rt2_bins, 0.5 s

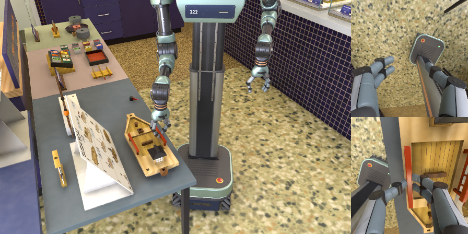R 423 -215 93, 4 -7 -100, 52 -85 8, 5, tips 0 -12 144, 12 10 146, -12 10 147. L 100 278 165, 0 2 -100, 28 -96 -1, 64, tips 0 41 145, 12 -40 146, -12 -40 146. Base. Camera 1543 -3 1024, -80 -10 -59, -10 99 -2

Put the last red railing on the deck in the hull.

0 128 128 124 128 128 128 255 128 127 129 128 128 128 128 128 127 128 128 128 128 128 128 125 128 128 128 128 128 128 128 128 128 128 128 128
